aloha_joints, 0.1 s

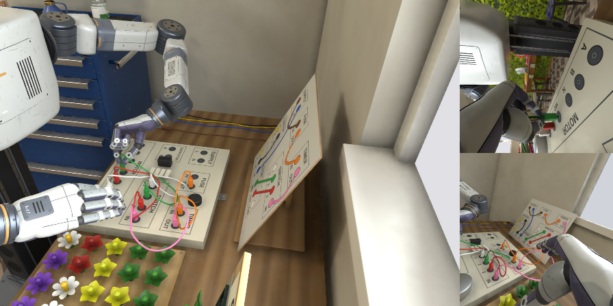R joints 15 64 -7 120 108 -52 -15, 463 -207 188, 4 56 -82, 67 60 44, 96, tips 15 -12 123, 21 106 124, 4 106 125, -13 107 122, -28 104 102. L joints 73 54 -94 115 139 -64 -143, 329 69 74, 1 -73 -68, 97 18 -17, 0, tips 15 -39 123, 18 -54 124, 7 -44 69, -10 -41 61, -21 -40 55. Torso joints 616. Base. Camera 850 -546 661, -26 76 -60, 94 34 2
[1.269, 0.948, -1.644, 2.013, 2.429, -1.114, -2.495, 0.00, 0.015, -0.039, 0.123, 0.018, -0.054, 0.124, 0.007, -0.044, 0.069, -0.010, -0.041, 0.061, -0.021, -0.040, 0.055, 0.256, 1.124, -0.126, 2.088, 1.886, -0.901, -0.259, 1.00, 0.015, -0.012, 0.123, 0.021, 0.106, 0.124, 0.004, 0.106, 0.125, -0.013, 0.107, 0.122, -0.028, 0.104, 0.102, 0.616, 0.000, 0.000, 0.000]

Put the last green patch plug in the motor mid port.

[1.259, 0.942, -1.646, 1.997, 2.425, -1.118, -2.507, 0.00, 0.017, -0.053, 0.117, 0.019, -0.040, 0.117, 0.007, -0.044, 0.066, -0.010, -0.041, 0.058, -0.021, -0.040, 0.054, 0.260, 1.122, -0.130, 2.086, 1.885, -0.903, -0.258, 1.00, 0.015, -0.012, 0.123, 0.021, 0.106, 0.124, 0.004, 0.106, 0.125, -0.013, 0.107, 0.122, -0.028, 0.104, 0.102, 0.616, 0.000, 0.000, 0.000]
